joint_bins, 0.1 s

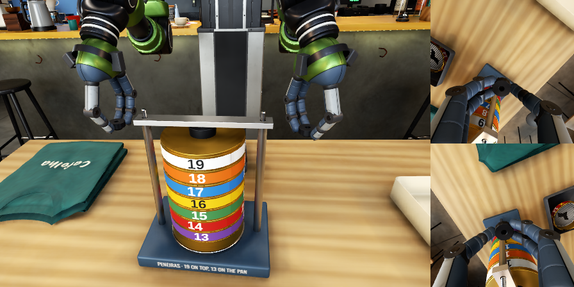R joints -8 8 109 -13 -81 -161, 556 -178 267, -2 1 -100, -97 23 3, 23, tips 0 -19 145, 12 20 146, -12 21 146. L joints -9 9 107 -24 -87 -144, 550 185 263, -4 -2 -100, 84 53 -4, 22, tips 0 20 145, 12 -19 146, -12 -18 147. Torso joints 791. Base. Camera 1022 82 485, -87 -12 -48, -12 99 -3

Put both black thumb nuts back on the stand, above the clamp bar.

120 137 127 123 119 132 15 128 128 128 128 128 128 128 128 128 121 137 128 133 123 116 14 128 128 128 128 128 128 128 128 128 128 128 128 128
